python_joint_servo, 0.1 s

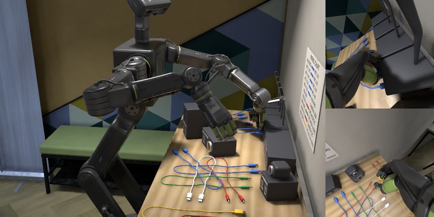R joints 93 96 -82 126 -108 71 -82, 415 -393 291, 29 46 -84, 60 -77 -21, 19, tips 15 30 125, 21 64 125, 4 64 125, -12 65 122, -27 67 109. L joints 76 20 -100 63 -119 98 -31, 559 227 49, 9 -2 -100, 16 -99 3, 8, tips 10 -35 123, 24 -57 125, 6 -60 125, -10 -43 56, -22 -42 51. Torso joints 461. Base. Camera 442 -1562 794, -20 92 -35, 98 21 0
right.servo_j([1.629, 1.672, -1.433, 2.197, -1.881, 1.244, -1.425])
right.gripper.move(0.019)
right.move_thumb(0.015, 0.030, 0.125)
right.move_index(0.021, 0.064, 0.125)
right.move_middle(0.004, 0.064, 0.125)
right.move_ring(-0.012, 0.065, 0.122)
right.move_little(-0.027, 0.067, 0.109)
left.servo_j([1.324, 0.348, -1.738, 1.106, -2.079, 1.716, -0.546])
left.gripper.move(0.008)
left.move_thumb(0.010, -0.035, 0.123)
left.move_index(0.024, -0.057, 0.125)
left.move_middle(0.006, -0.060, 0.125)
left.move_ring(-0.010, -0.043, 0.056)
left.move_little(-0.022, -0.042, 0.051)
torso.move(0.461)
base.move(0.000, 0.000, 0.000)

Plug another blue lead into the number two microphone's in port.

right.servo_j([1.627, 1.669, -1.434, 2.193, -1.882, 1.243, -1.426])
right.gripper.move(0.020)
right.move_little(-0.028, 0.067, 0.109)
left.servo_j([1.328, 0.316, -1.749, 1.056, -2.092, 1.718, -0.560])
left.gripper.move(0.000)
left.move_thumb(0.026, -0.086, 0.087)
left.move_index(0.018, -0.030, 0.110)
left.move_middle(0.005, -0.030, 0.106)
left.move_little(-0.021, -0.042, 0.051)
